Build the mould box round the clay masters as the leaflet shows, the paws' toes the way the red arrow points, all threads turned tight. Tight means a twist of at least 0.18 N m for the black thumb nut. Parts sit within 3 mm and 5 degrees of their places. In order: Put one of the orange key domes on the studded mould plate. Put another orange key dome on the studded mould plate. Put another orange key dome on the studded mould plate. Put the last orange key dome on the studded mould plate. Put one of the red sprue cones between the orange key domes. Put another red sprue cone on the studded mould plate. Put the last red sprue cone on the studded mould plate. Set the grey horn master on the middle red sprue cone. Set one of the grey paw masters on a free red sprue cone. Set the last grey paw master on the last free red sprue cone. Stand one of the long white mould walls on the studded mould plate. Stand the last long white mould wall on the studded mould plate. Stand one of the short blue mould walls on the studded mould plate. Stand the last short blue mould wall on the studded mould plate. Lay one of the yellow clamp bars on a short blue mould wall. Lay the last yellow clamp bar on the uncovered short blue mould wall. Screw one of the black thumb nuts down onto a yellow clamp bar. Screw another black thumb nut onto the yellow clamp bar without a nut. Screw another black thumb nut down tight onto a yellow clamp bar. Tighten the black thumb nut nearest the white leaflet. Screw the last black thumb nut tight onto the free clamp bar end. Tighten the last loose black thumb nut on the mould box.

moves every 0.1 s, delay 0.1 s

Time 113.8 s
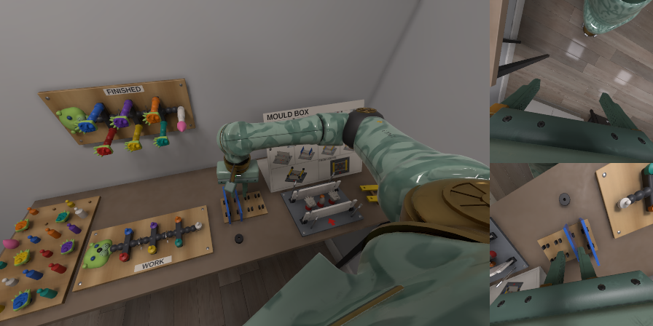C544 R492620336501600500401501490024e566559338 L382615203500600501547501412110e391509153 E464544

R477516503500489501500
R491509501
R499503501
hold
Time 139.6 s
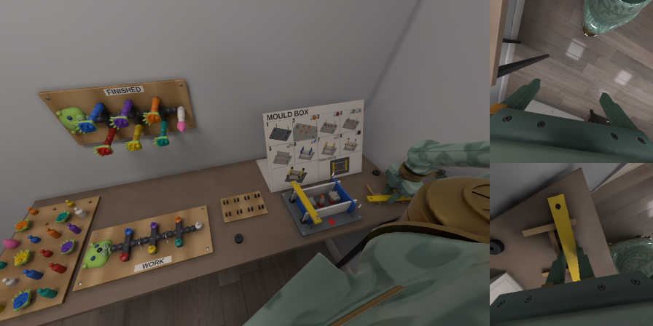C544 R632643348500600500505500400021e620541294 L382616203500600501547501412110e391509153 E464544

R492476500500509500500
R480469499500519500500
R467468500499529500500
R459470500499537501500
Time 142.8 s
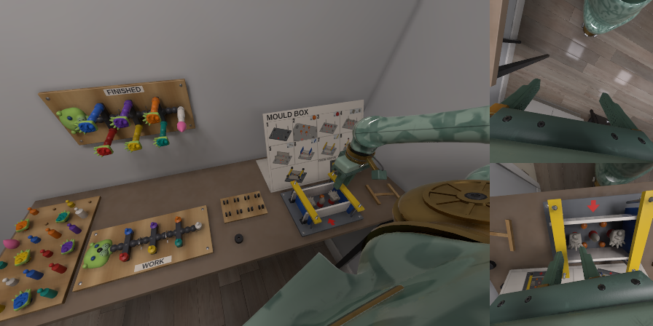C544 R578621347502600500411501454030e618530298 L382616204499600501547501412110e390509153 E464544

R449493482499459501500
R448498481499456501500
R448502480500453501518
R449504479500451501500
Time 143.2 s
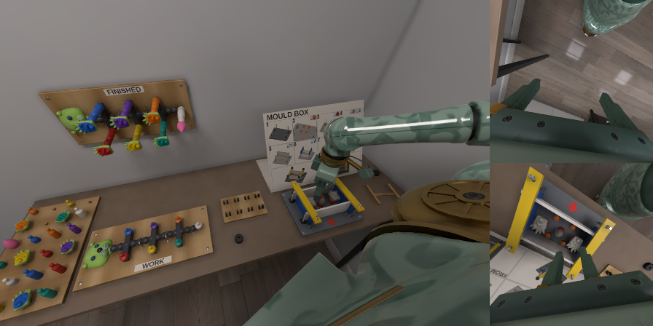C544 R556618339501600499456500410030e614535305 L382616203500600501547501412110e390509153 E464544

R449506478499451501500
R449507478499450501500
R450508478500450501500
R450510478500451501500e461531530
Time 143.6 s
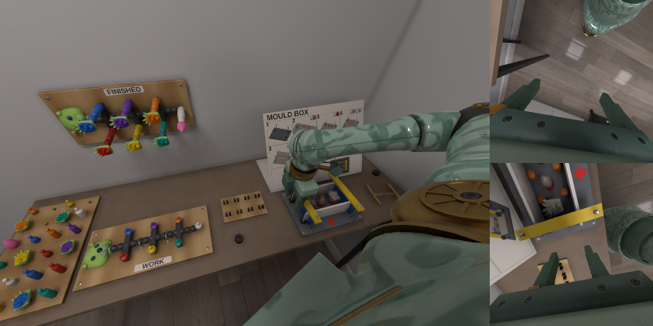C544 R534621330501600499530499405048e604546318 L382616203500600501547501412110e391509153 E464544

R451511478500452501500e456529528
R451513478500454501500
R453516477500456501500
R455520477500459501500
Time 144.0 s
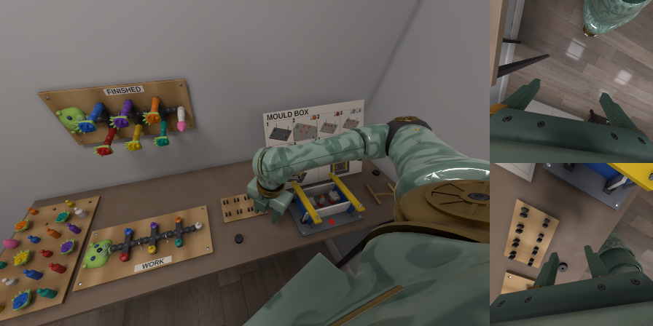C544 R512627320501600500586499448048e585560330 L382615203500600501547501412110e391509153 E464544

R458523478500463501500
R468523482500472501500
R479520487501481501500
R490512493500490501500
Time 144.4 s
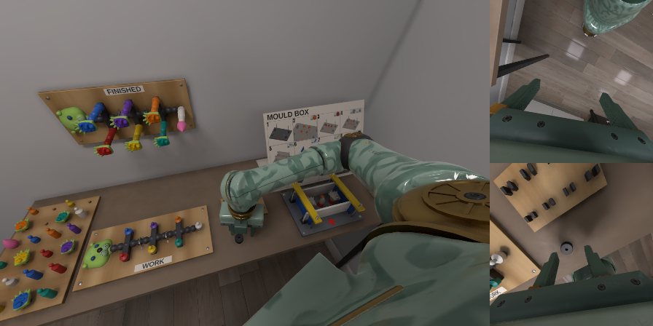C544 R496637312501600500600499496048e566573334 L382616203500600501547501412110e391509153 E464544

R498504498
hold
hold
hold
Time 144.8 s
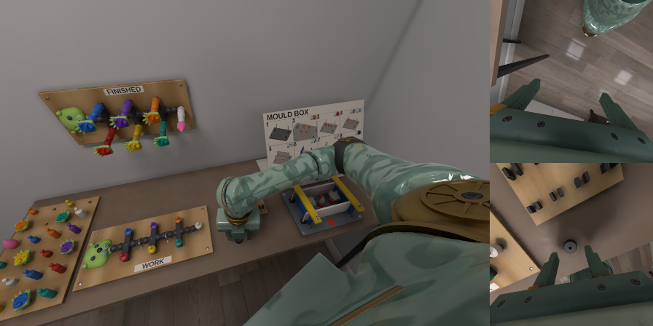C544 R495639311500600500600500501048e563575333 L382616203500600501547501412110e391509153 E464544

hold
R499506502
R499513504
R499515503501500500500
R500513501
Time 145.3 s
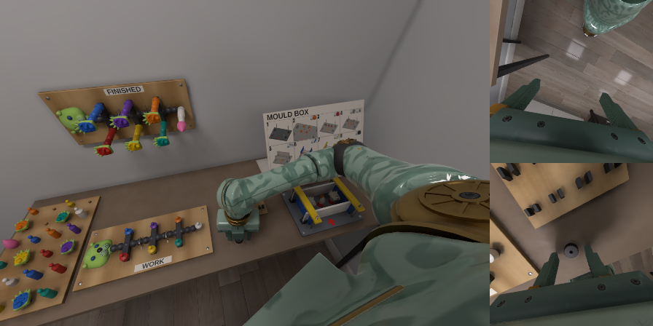C544 R494643312500600500600500501048e563577332 L382616203500600501547501412110e391509153 E464544

R501508500
hold
hold
R500500500500500500460
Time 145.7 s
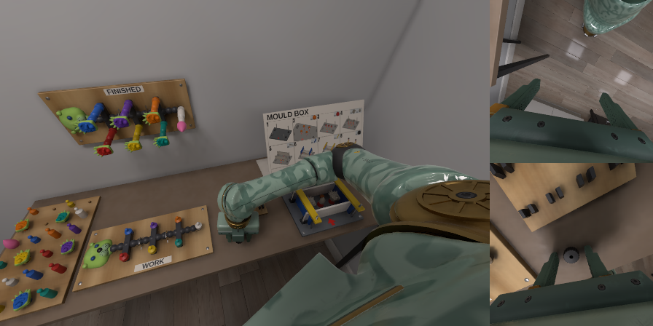C544 R494645312500600500600500501048e563578331 L382616203500600501547501412110e391509153 E464544

R500500500500500500460
R500499500500500500466
hold
hold
hold
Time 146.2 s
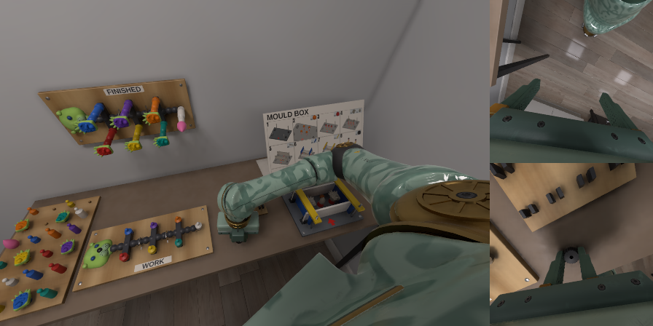C544 R494645312500600500600500501025e563578331 L382616203500600501547501412110e391509153 E464544

R504487503500497500500
R510474507500493500500
R522469517500486500500
R533471526500480500500
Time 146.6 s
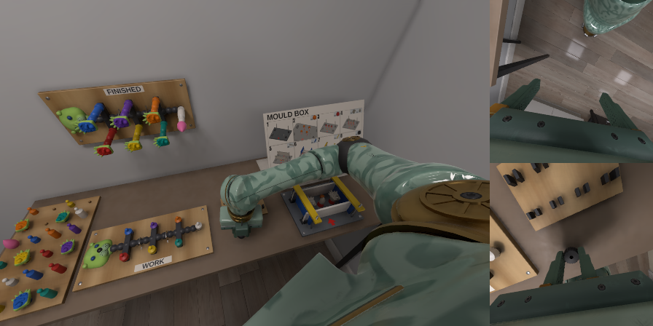C544 R499636316500600501599500513025e569572333 L382616203500600501547501412110e391509153 E464544

R539475531499476500500
R541477533500474500500
R541478533500473500500
R541478533501472500500
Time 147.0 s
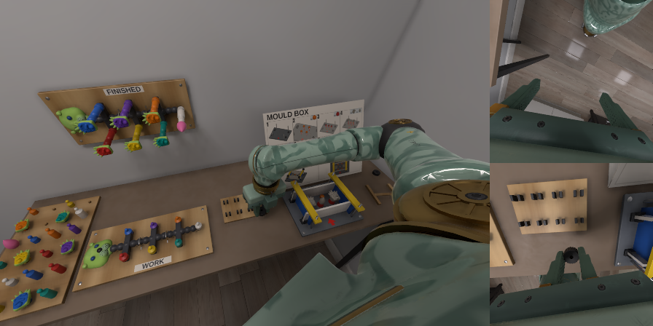C544 R514627328499600500590500544025e584562331 L382616203500600501547501412110e391509153 E464544

R541477533501472500500
R541476532500473500500
R541480533500474499500
R540487533501477499500
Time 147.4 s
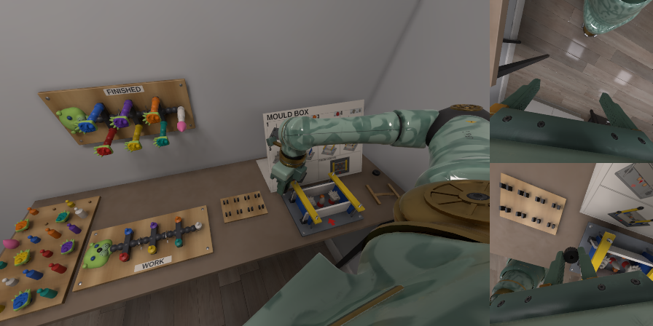C544 R535616344500600500561501579025e602547321 L382616203500600501547501412110e391509153 E464544

R534497528501482500500
R526505520500487500500
R515506511
hold
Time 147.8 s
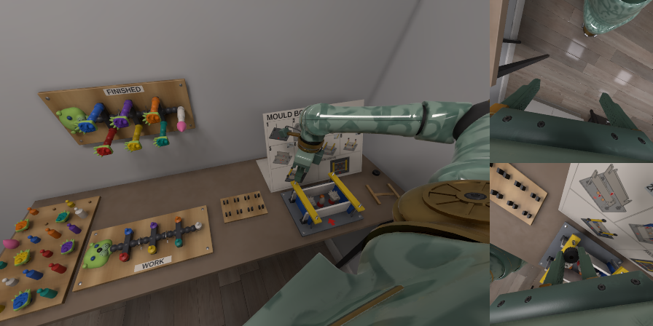C544 R546617353500600499545501589025e606544317 L382615203500600501547501412110e391509153 E464544

hold
hold
hold
hold
R496508502500499499500
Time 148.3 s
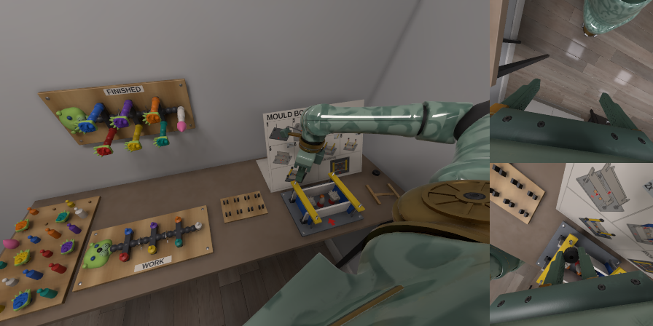C544 R546617353500600500545500589025e606544317 L382615203500600501547501412110e391509153 E464544

R493516504
R495516503500500499500
R499513500
R501511499
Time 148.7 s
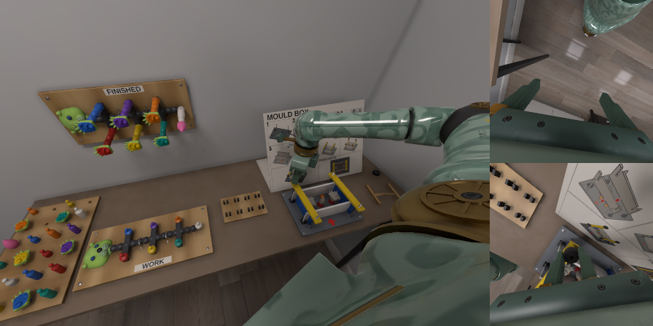C544 R544622354501600499544500590025e603547319 L382616203500600501547501412110e391509153 E464544

R501510500
R500506500
hold
R500501500
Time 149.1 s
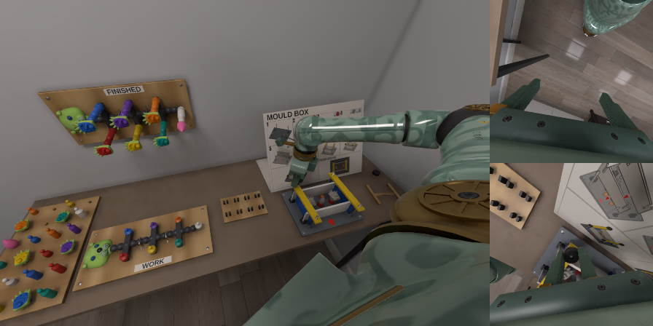C544 R544626354501600499545500590025e603548320 L382616203500600501547501412110e391509153 E464544

hold
R500501500500504500500
R500501500500524500500
R500501500500545500500
R500501500500555500500
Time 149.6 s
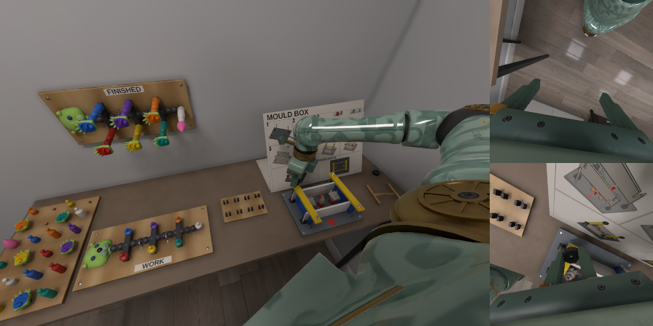C544 R544626354501600499572500569025e603548320 L382616203500600501547501412110e391509153 E464544

R500501500500557500500
R500501500500558500500
R501501500500558500500
R501501500500558500500
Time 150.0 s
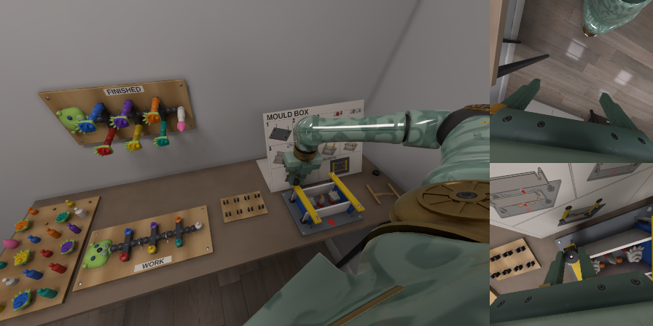C544 R544626354500600499600500502025e603548320 L382616203500600501547501412110e391509153 E464544

R501501500500558500500
R501501500501557500500
R501501500500557500500
R501501500500558500500
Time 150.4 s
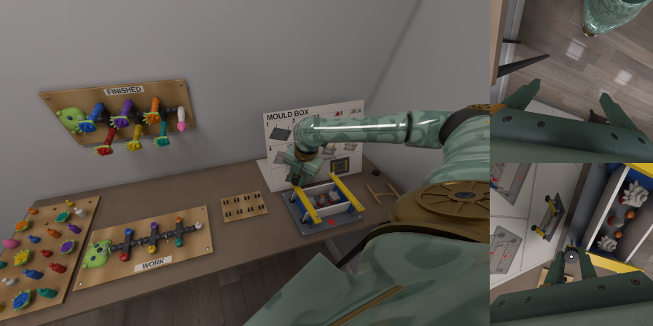C544 R545626354500600500559500419025e604548319 L382616203500600501547501412110e391509153 E464544

R500501499500558500500
R500501499500558500500
R500501499500558500500
R500501499500558500500
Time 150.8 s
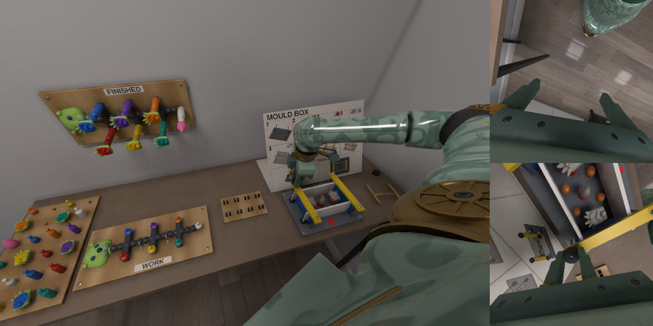C544 R545626354500600501477501403025e604548319 L382616203500600501547501412110e391509153 E464544

R500501499500557500500
R500501499500557500500
R500501499500558500500
R500501499500558500500
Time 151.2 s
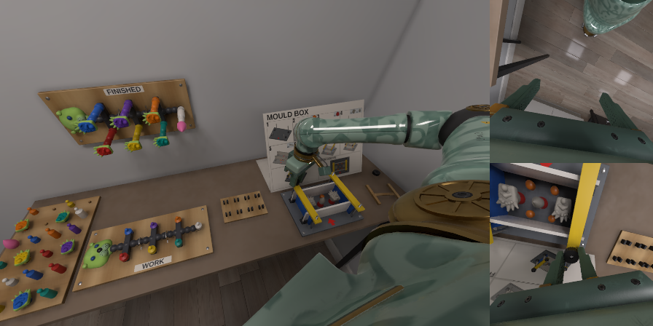C544 R544626354501600501417502445025e603548319 L382616203500600501547501412110e391509153 E464544

R500501499500557500500e499497502
R500501499500557500500
R500501500500558500500
R500501500500558500500
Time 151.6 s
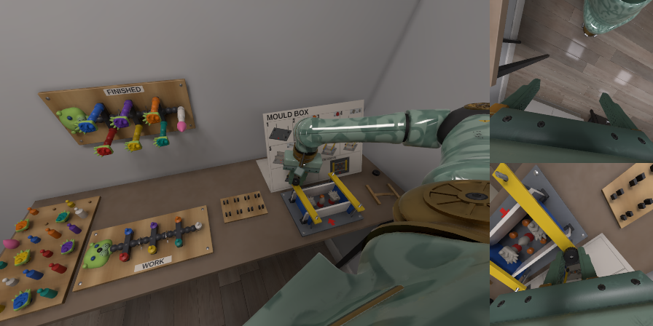C544 R544626354502600501404501527025e603548320 L382616203500600501547501412110e391509153 E464544

R500501500500557500500
R500501500500557500500
R500501500500554500500
R500501500500534500500
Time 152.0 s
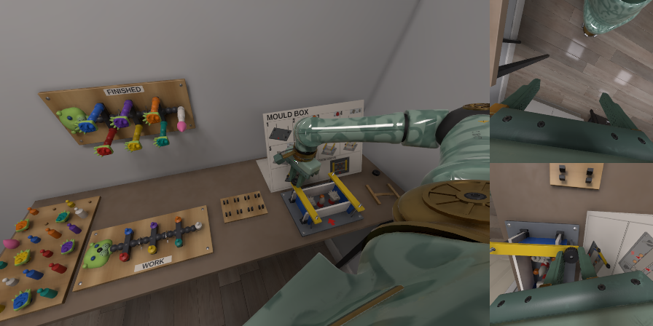C544 R544626354502600500457501590025e603548320 L382616204500600501547501412110e391509153 E464544

hold
R500501500500502500500
hold
hold
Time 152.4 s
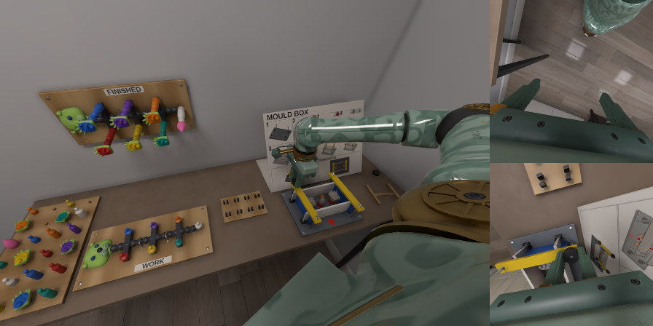C544 R544626354502600500476501597025e603548320 L382616203500600501547501412110e391509153 E464544

R500500500
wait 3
R500500500500475500511
R500500500500450500500
R500500500500441500500
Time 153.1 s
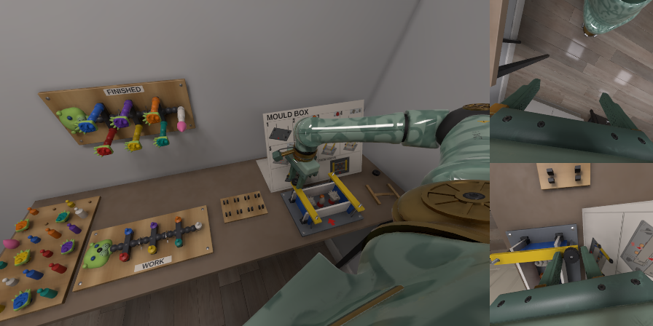C544 R544626354502600500452501588036e603548320 L382616203500600501547501412110e391509153 E464544

R500499499500440501500
R500499499500440501500
R500499500501441500500
R500499500501441500500
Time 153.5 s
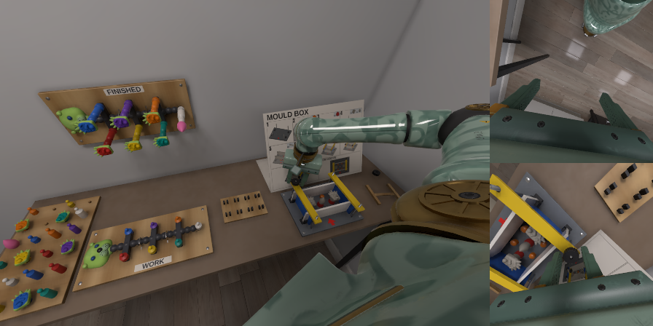C544 R544626354500600501402500518036e603548319 L382616203500600501547501412110e391509153 E464544

R501499500500440500500
R501499500500440500500
R501499500500441500500
R500499500500441500500
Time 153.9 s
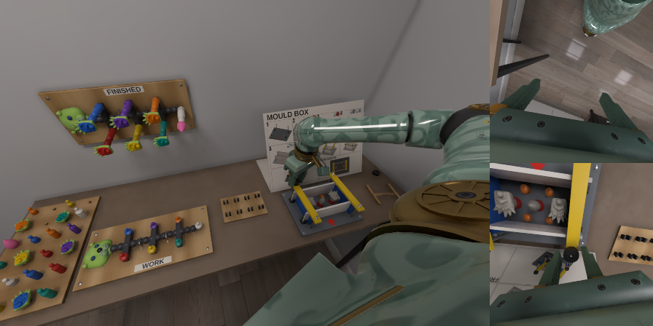C544 R544626354499600501433500426036e604547319 L382616203500600501547501412110e391509153 E464544

R500499500500440500500
R500499500500440500500
R500499500500440500500
R500500499501440499500
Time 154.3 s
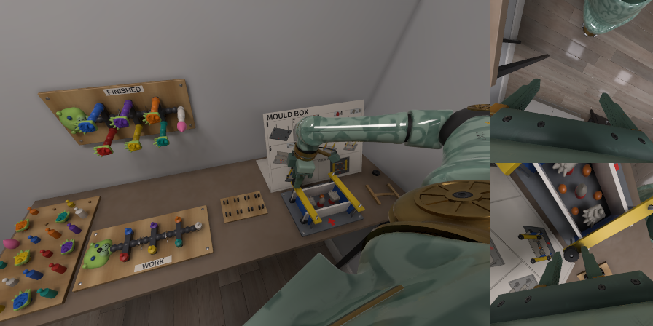C544 R544625354499600499505499400036e604548319 L382616203500600501547501412110e391509153 E464544

R500500499501441500500
R500500500500441500500
R501500500500440500500
R500500500501440500500
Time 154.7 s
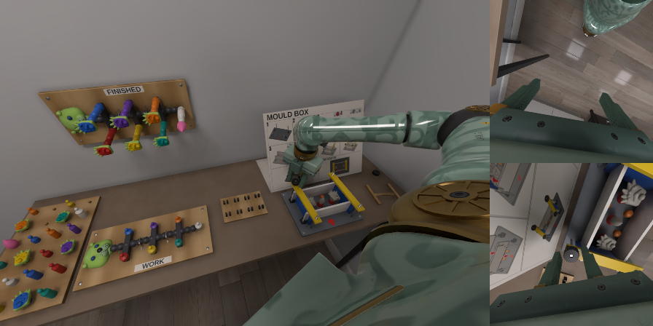C544 R544625354500600499581499441036e603548319 L382616203500600501547501412110e391509153 E464544

R500499500501441500500
R500499500500441500500
R500500500500440500500e500496501
R500500500501440500500
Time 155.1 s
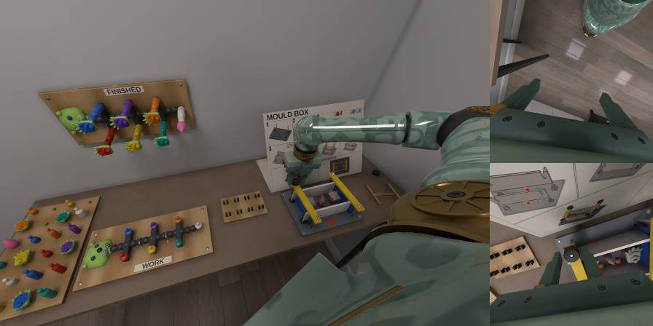C544 R544625354501600499596499527036e603549319 L382616203500600501547501412110e391509153 E464544

R500499500501449501464
R501500499500490500500
R501499500500535500500
R500499500500556500500
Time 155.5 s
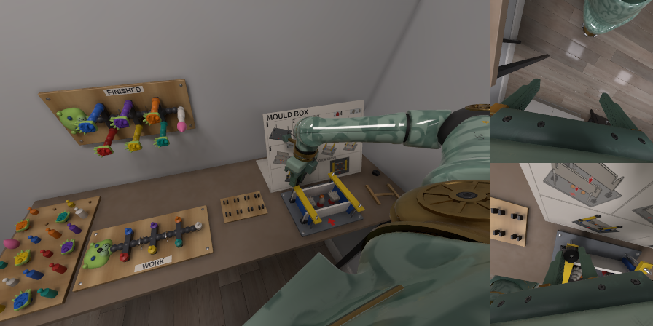C544 R544626354501600500585499553027e603548319 L382616204500600501547501412110e390510153 E464544

R500500500500560500500
R500500500500560500500
R500500500500559500500
R500500499500559500500
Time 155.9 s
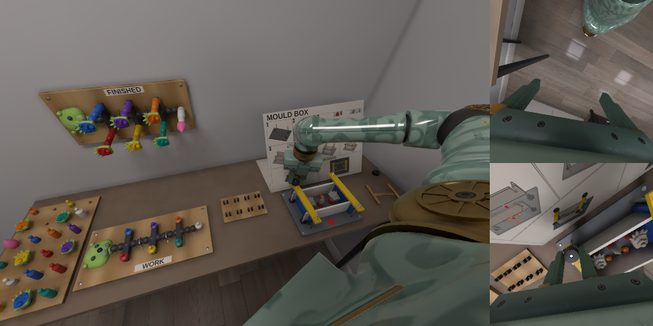C544 R544626354501600500594499467027e603548319 L382616204500600501547501412110e390510153 E464544

R500500499500560500500
R500500500500560500500
R500500500500559500500
R500500500500559500500
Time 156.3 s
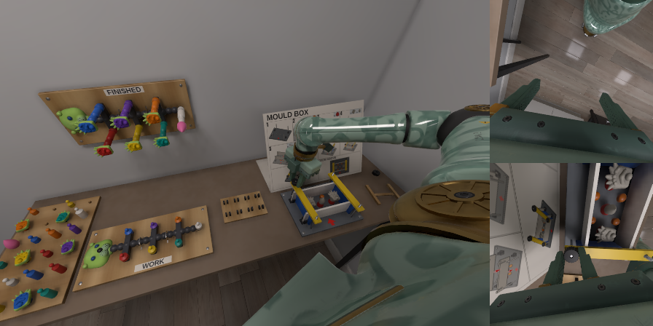C544 R544626354501600500533500406027e603548320 L382616204500600501547501412110e390510153 E464544

R500500500500560500500
R500500500501560500500
R500500500501559500500
R500500500500559500500
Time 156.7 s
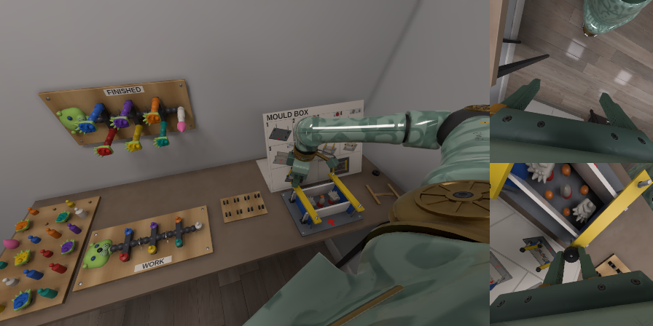C544 R544626354501600500447501415027e603548319 L382616204500600501547501412110e390510153 E464544

R500500500500560500500
R500500500500560500500
R500500500500559500500
R500500500500559500500
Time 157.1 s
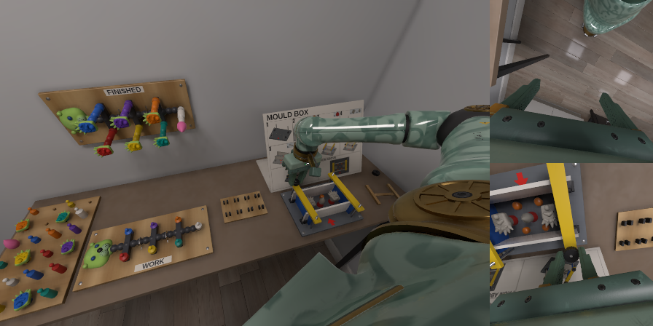C544 R544626354501600500403501478027e603548319 L382616204500600501547501412110e390510153 E464544

R500500500500560500500
R500500500500560500500
R500500500500559500500
R500500500500559500500
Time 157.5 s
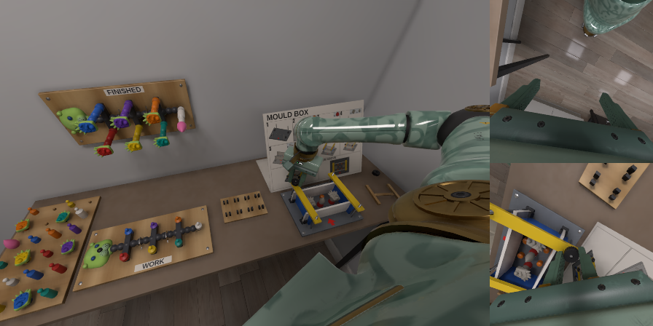C544 R544626354500600500422500562027e603548319 L382616204500600501547501412110e390510153 E464544

R500500500500556500500
R500500500500535500500
R500500500500512500500
hold
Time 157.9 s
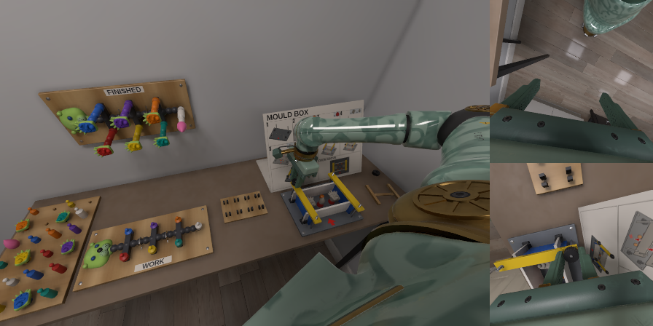C544 R544626354500600500475500597027e603548319 L382616204500600501547501412110e390510153 E464544

hold
R500500500500475500510
R500500500500450500500
R500500499501441500500
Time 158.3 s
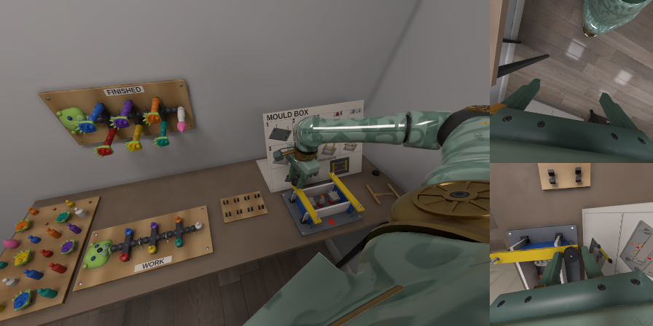C544 R544626354500600500442500581037e603548319 L382616204500600501547501412110e390510153 E464544

R500499499501441500500
R501499500500441500500
R501500500500440500500
R500500500500440500500
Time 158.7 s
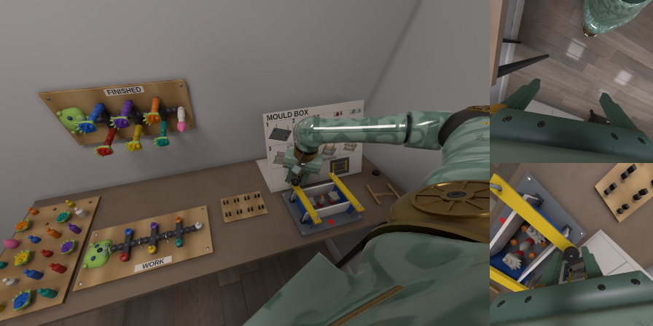C544 R544626354500600500400500505037e604548319 L382616204500600501547501412110e390510153 E464544

R500499500501440500500
R500499500501441500500
R500500499500441500500
R500500499500440500500
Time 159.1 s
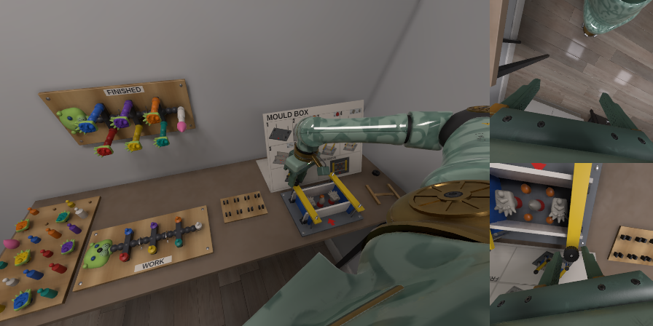C544 R544626354499600501425500433037e604548319 L382616204500600501547501412110e390510153 E464544

R500500500500440500500
R501500500500441500500
R500500500500441500500
R500500500501440500500
